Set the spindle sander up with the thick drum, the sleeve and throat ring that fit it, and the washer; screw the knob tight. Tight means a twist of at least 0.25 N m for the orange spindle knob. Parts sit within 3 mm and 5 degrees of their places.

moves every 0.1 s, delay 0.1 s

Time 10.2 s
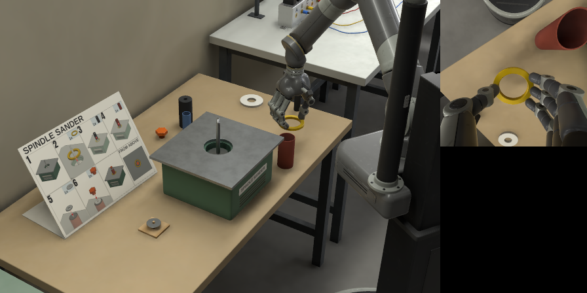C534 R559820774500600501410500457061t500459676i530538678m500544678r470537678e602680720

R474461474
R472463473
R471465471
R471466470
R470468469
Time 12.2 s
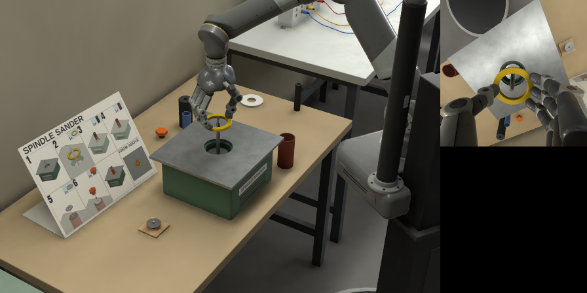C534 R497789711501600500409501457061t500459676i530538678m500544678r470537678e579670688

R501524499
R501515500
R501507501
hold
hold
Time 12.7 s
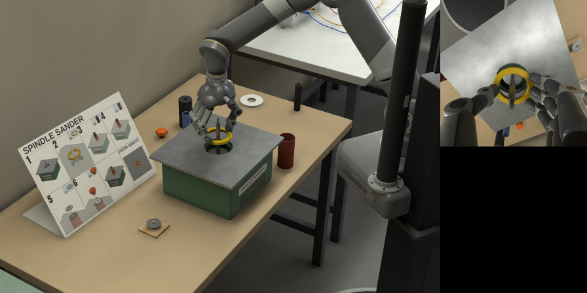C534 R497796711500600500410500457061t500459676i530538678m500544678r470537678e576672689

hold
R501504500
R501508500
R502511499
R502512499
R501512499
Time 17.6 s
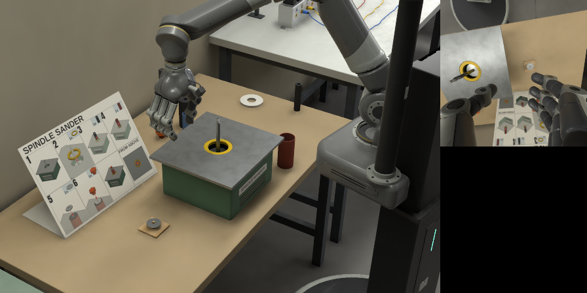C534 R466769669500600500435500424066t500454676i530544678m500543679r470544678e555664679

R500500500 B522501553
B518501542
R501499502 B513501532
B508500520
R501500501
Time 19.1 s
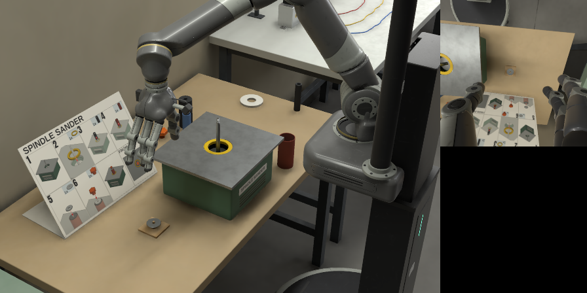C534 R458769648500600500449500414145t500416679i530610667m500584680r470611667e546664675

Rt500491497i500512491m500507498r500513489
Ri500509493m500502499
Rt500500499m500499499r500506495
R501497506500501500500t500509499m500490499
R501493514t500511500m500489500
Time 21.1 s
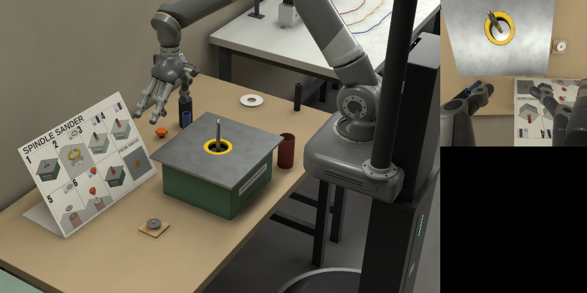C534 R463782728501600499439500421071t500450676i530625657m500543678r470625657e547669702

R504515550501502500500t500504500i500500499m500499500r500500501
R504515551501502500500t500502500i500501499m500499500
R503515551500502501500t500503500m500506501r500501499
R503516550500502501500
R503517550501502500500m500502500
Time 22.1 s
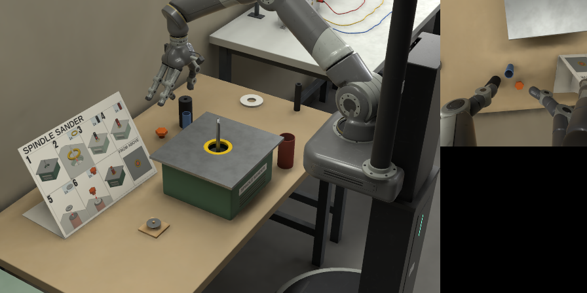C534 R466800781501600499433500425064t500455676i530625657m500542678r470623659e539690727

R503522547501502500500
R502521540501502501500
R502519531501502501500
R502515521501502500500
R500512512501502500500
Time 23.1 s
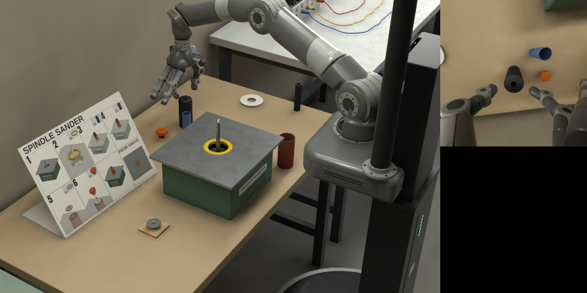C534 R468814805501600500430501429064t500455676i530625657m500542678r470622659e535715741

R500503500
R500509499
R500516498
R500520498
R500520499
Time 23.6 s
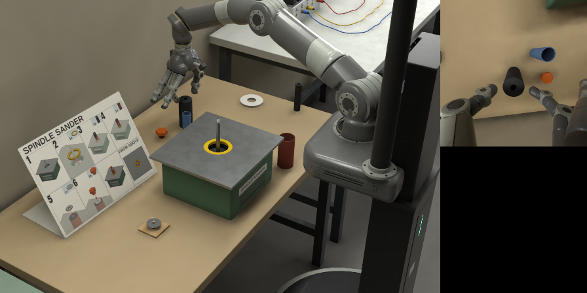C534 R468821805502600500430501429064t500455676i530625657m500542678r470622659e535718742

R500517500
R500513500
R500509500
R500505500
hold
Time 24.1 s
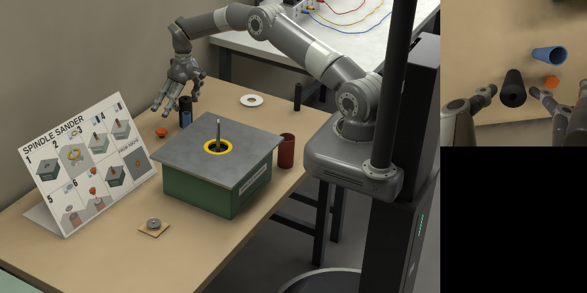C534 R468827805502600500430501429064t500455676i530625657m500542678r470622659e534721743

hold
Rt500501500m500499500r500502498
Rt500505500m500495500
hold
Rt500505500m500495500
Rt500505500m500495500
Rt500505500m500495500
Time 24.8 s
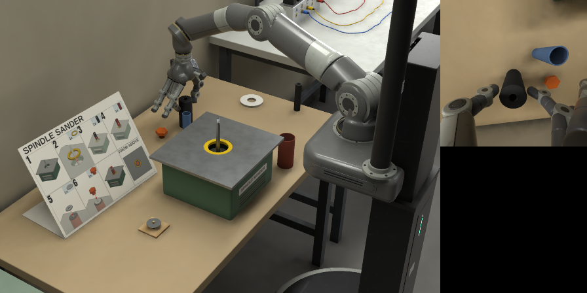C534 R468827805501600500430501429054t500459676i530625657m500537678r470621660e534721743

Rt500505500m500495500
Rt500505500m500495500
Rt500501500m500498500
Rt500508498i500496504m500487496r500501499
Rt500515496i500493506m500476492r500497502
Rt500519495i500493506m500471490r500494505
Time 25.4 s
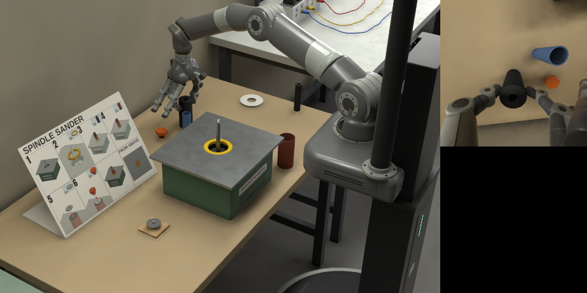C534 R468827805501600500430501429045t500464676i530623658m500532678r470620661e534721743

Ri500492506r500493505
Rt500520494i500492506m500472490r500495504
Ri500492506r500495503
Ri500492505r500494504
Ri500492505
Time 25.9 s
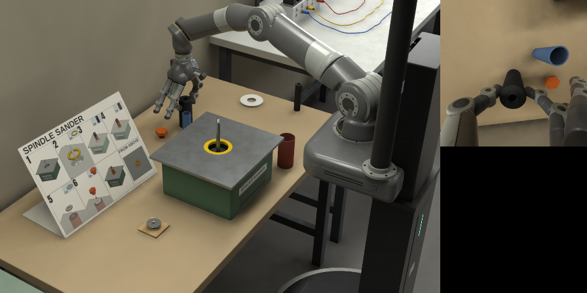C534 R468827805501600500430501429042t500465675i530612667m500531677r470611668e534721743

Rt500519495i500493504r500494503
Ri500493504r500496502
Ri500494503m500471490r500496502
R500498500i500495502r500495502
hold
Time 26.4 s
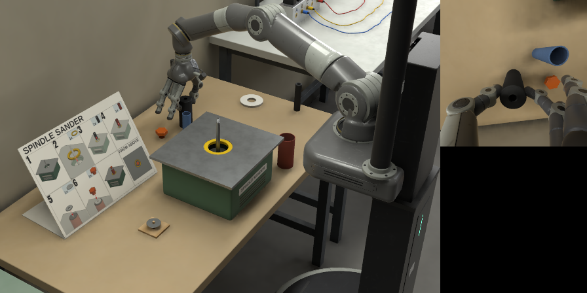C534 R468827805501600500430501429042t500465675i530600674m500531677r470602673e534721743

Ri500496502r500496502
Rr500496502
hold
R500497500
R500491500
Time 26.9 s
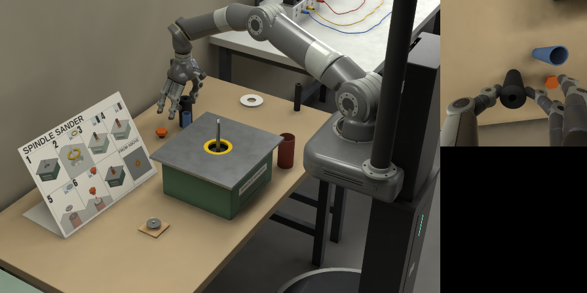C534 R468827805501600500430501429042t500465675i530595676m500531677r470596676e534721743

R500483500
R500472499
R501463497
R502454494
R504449490
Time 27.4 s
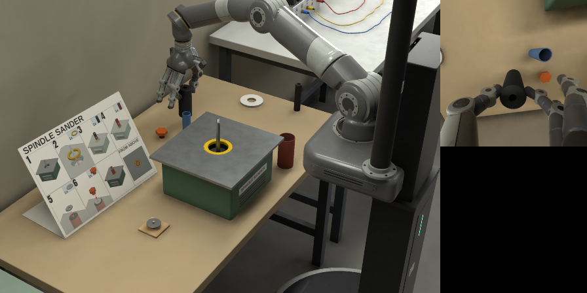C534 R468813804501600500430501429042t500465675i530595676m500531677r470595676e535714741

R506448484
R507450479
R508452474
R509455469
R511458465
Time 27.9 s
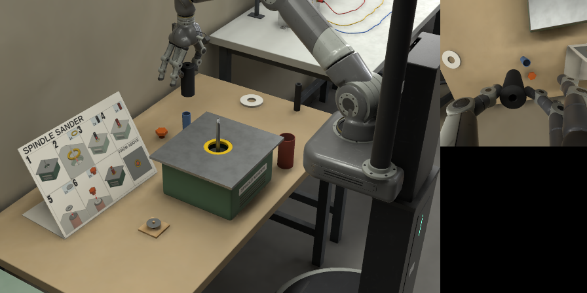C534 R472783791501600500430501429042t500465675i530595676m500531677r470595676e544687729

R512462462
R513465460
R513468457
R514472454
R514475453
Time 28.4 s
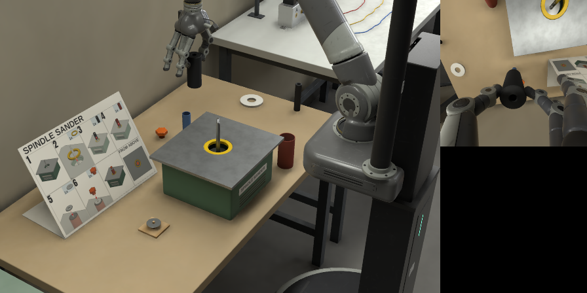C534 R478766771501600501430501429042t500466675i530595676m500531677r470595676e553671716

R515478452
R516480451
R516483449
R515486449
R516489449
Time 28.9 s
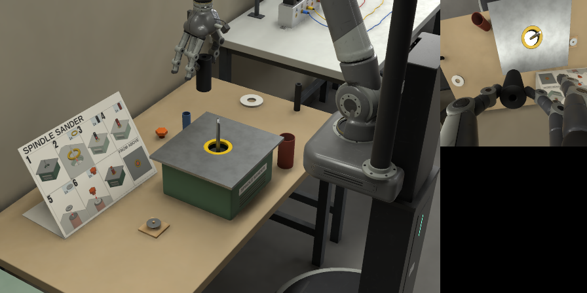C534 R488755741501600501430501429042t500466675i530595676m500531677r470595676e570656695

R516492448
R516496448
R515501452
R512506460
R509510471
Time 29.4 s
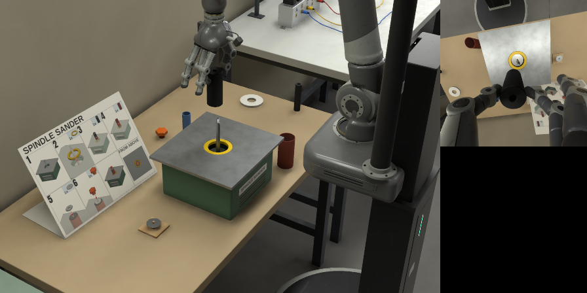C534 R496753717501600501430501429042t500466675i530595676m500531677r470595676e581651683

R505511484
R502510494
R501505499499501500500
hold
R500499500
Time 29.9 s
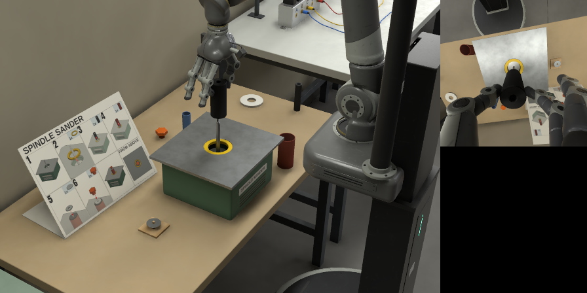C534 R498758711501600500429501430042t500466675i530595676m500531677r470595676e583650681

hold
hold
R500503500
R500506500
R500507500
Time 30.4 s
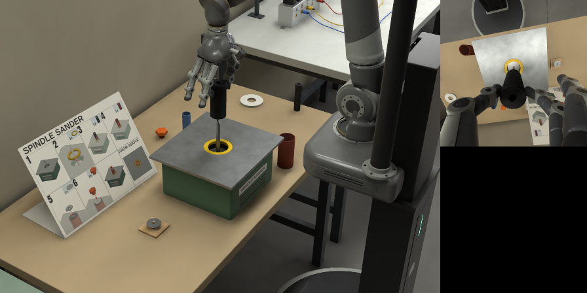C534 R498760711501600499429500430042t500466675i530595676m500531677r470595676e582651681

R500506500
R500505500
R500505500
R500507500
R500509500
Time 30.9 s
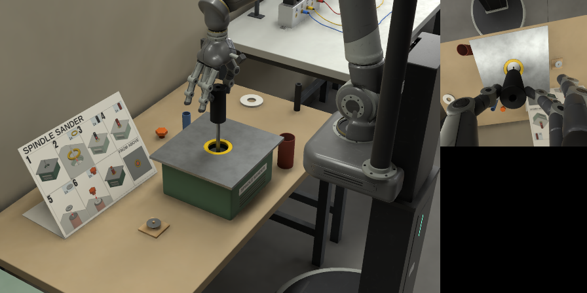C534 R497763711501600499429500430042t500466675i530595676m500531677r470595676e581651682

R500514500
R500519500
R500525499
R500528499
R500529500
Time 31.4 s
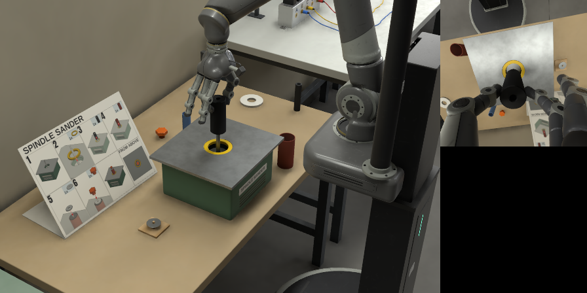C534 R497776710502600499429501430042t500466675i530595676m500531677r470595676e575652686

R500529500
R500527500
R500523500
R500518500
R500514500
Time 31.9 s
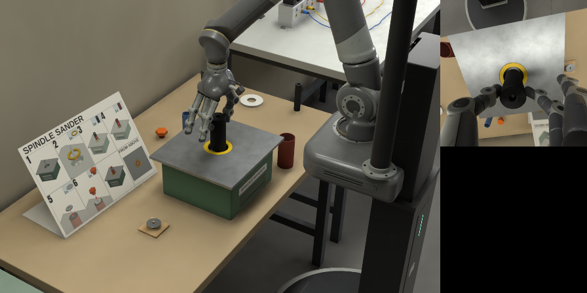C534 R497789710502600499429501430042t500465675i530595676m500531677r470595676e569655690

R500508500
R500504500
hold
R500500500
hold
hold
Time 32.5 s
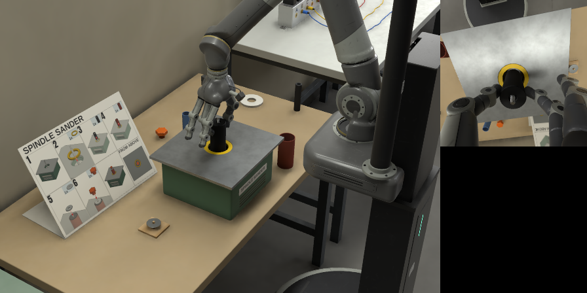C534 R498793710501600499429501430042t500465675i530595676m500531677r470595676e566656691

R500501500t500514496m500479494
Rt500505499m500493499
Rt500499500m500501500
Rt500498500m500502500
R500501500t500497500m500502500
Rt500496500m500503500
Rt500492500i500514492m500508500r500514492
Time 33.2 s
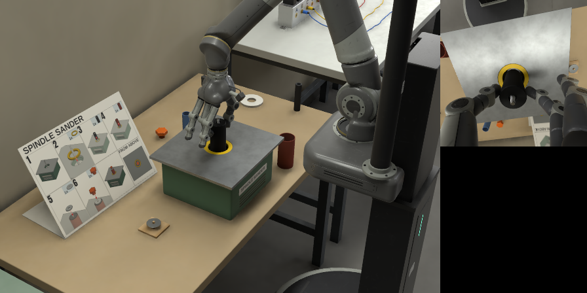C534 R497794710501600499429500430049t500462676i530595676m500534678r470595676e566656692

Rt500494500i500522487r500519489
Ri500523486m500505500r500522486
Rt500499500i500515489r500516489
Ri500508493r500510492
Ri500505496r500505495
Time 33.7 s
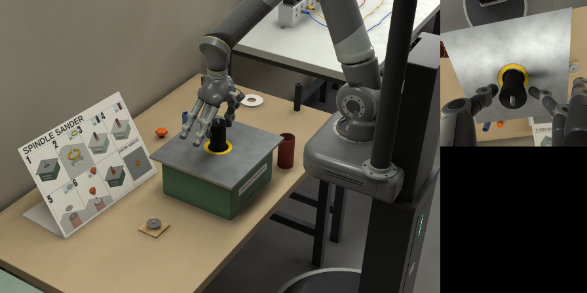C534 R497794710501600499429500430062t500456676i530619662m500541678r470621660e566656692

Ri500503497r500502498
Ri500505496r500505496
R500497500500504500500t500497500m500503500r500505496
R500492500500511500500
R500485500500515500500
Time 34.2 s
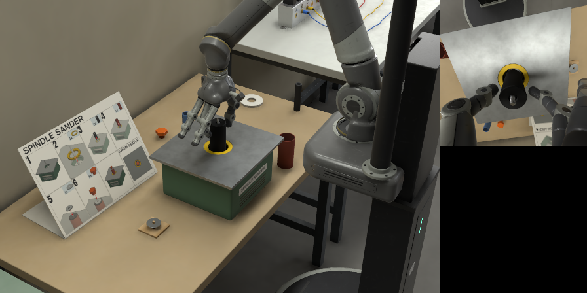C534 R497793710501600499427500432063t500456676i530624658m500542678r470624658e566656691

R500479500500517500500r500501499
R501475500500517500500
R502472500500517500500
R508476504500517500500r500502498
R519487511500517499500
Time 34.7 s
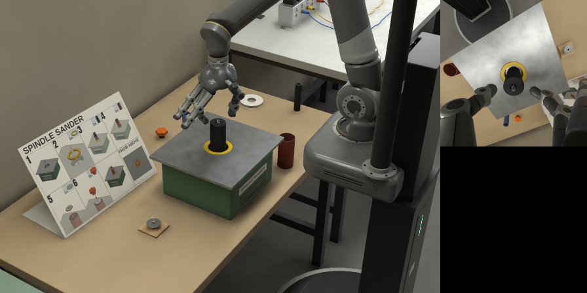C534 R498780711500600500408500461067t500454676i530624657m500544678r470623658e575652685

R526499515499517499500
R527506515499517500500
R526509515500517500500
R526510515500517500500
R526512514500517500500
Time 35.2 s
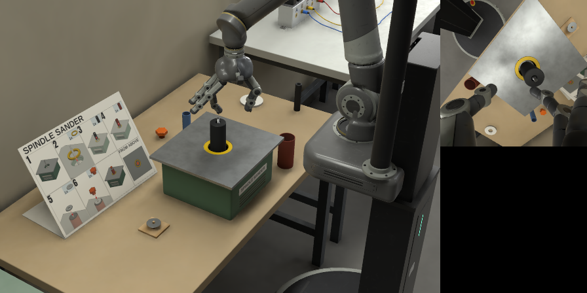C534 R511780718500600499400500491067t500454676i530624657m500544678r470623659e581651683

R526513514500517499500
R525513514500517499500
R524514514500517500500
R525515513501517500500
R525515513501517499500
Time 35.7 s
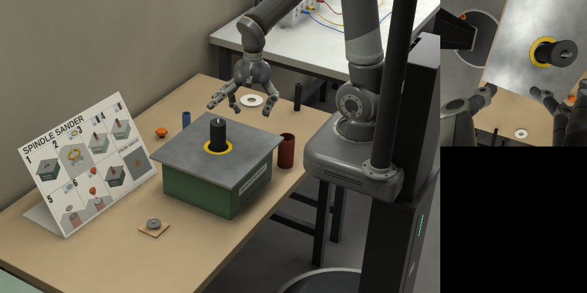C534 R526788727500600498404500528067t500454676i530624657m500544678r470623659e584651685

R524515513500517500500
R523516514500517500500
R524517514500517500500
R523517513501516500500
R523518512501513499500
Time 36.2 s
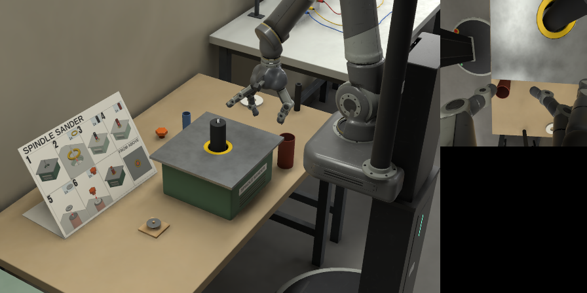C534 R540797734499600498419500558067t500454676i530624657m500544678r470623659e582652690

R522518512500509500500
R522520512500504500500
R521521511
R517520509501500500500
R512518507
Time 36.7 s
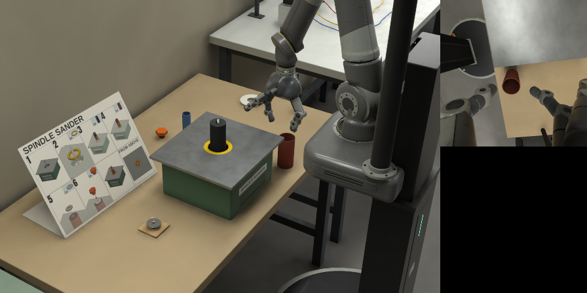C534 R552809741499600498426501567067t500454676i530624657m500544678r470623659e578655699

R508514504
R504510502
R502506501
hold
hold
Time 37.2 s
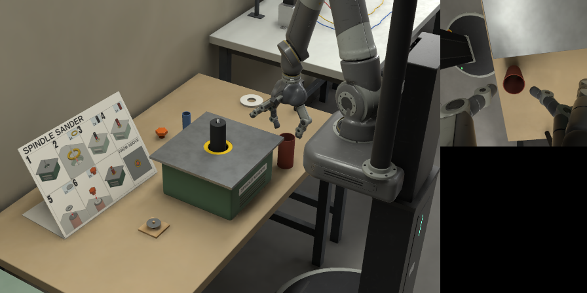C534 R555815742499600499426500567067t500454676i530624657m500544678r470623659e576657704

hold
R499509501
R498518501
R498522501
R500522501
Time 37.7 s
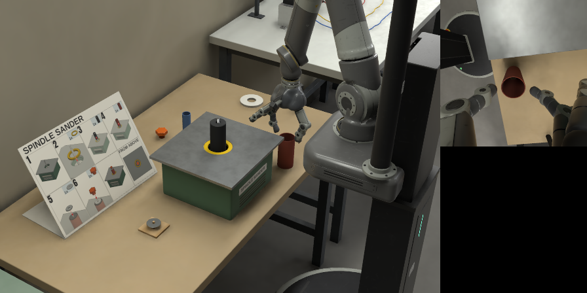C534 R554820743500600499426501567067t500454676i530624657m500544678r470623659e573659708

R501518500
R500513500
hold
R500501500
hold
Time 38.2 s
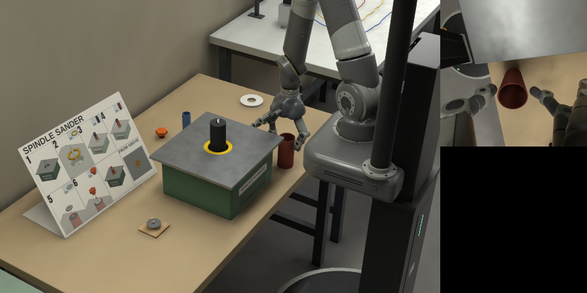C534 R554827743500600499426500567067t500454676i530624657m500544678r470623659e569664716

hold
Rt500505500m500495500r500502498
hold
Rm500495500
Rt500505500m500495500
Rt500505500m500495500
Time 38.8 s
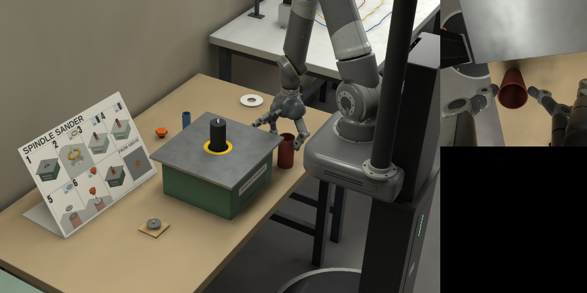C534 R555827743499600499426500567058t500458676i530624657m500539678r470622660e569664716

Rm500495500
Rt500501500m500495500
Rt500503500i500499501m500494499r500502498
Rt500508499i500495504m500488497r500499501
Rt500512497i500493506m500483495r500494504
Rt500512497i500492506r500492506
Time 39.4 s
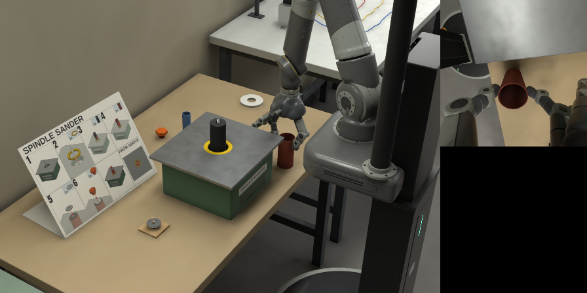C534 R555827743499600499426500567050t500461676i530621660m500534678r470620661e569664716

Rt500513497i500492506m500482496r500492506
Ri500492506r500492505
Ri500492505r500492505
Ri500492505r500492505
R500497500500499500500i500492505r500492505
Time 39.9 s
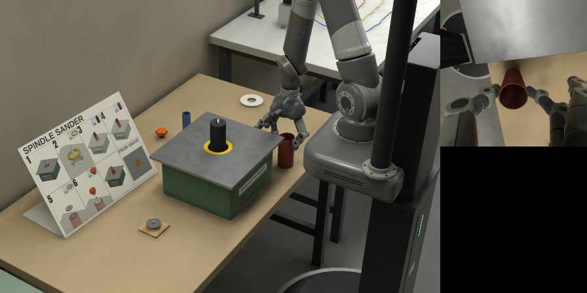C534 R555827743499600499426500567047t500463675i530609669m500533678r470607670e569664716

R500490500500496500500i500492505r500492504
R500481500500494500500i500492504
R500473500500494500500i500495502r500496502
R499464499500494500500i500496501r500496502
R498455499500494499500i500496501
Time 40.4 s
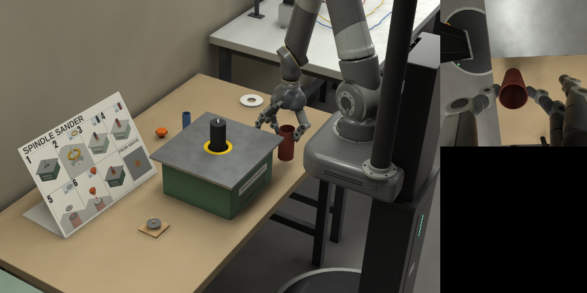C534 R554815743499600499419500559047t500463675i530597675m500533678r470597675e576657705

R498450498499495499500
R497449498499495500500
R495449498499494500500
R493450496499494499500
R490450495499494499500
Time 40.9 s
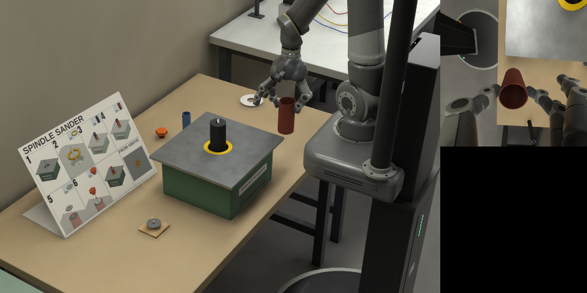C534 R552786741499600499413500550047t500463675i530594676m500534678r470595676e592650681

R488450495500494499500
R486451493500494499500
R483453491499494500500
R479455489499494500500
R475457487499494499500
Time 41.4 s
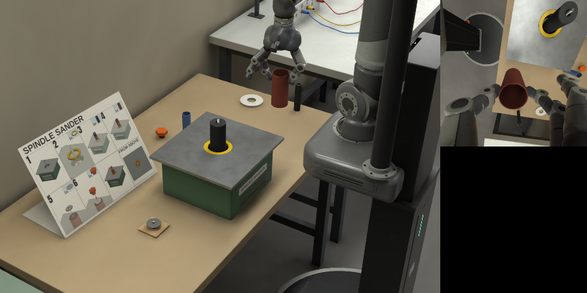C534 R545762737499600500408500540047t500463675i530594676m500534678r470595676e601649670

R470462484499494499500
R465469481499494500500
R460477479499494500500
R457486477499494500500
R456496476499494500500
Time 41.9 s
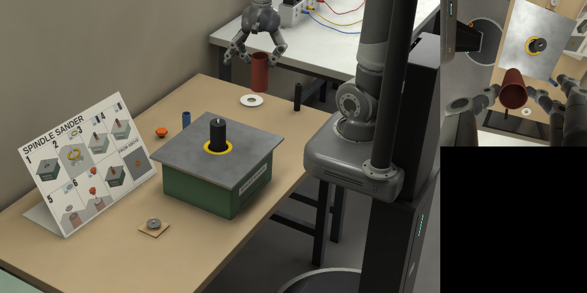C534 R524744726500600499404501528047t500463675i530594676m500534678r470595676e600649669

R456505476499494500500
R458513477500494501500
R460521478500494501500
R467525481500494501500
R475526487500494501500
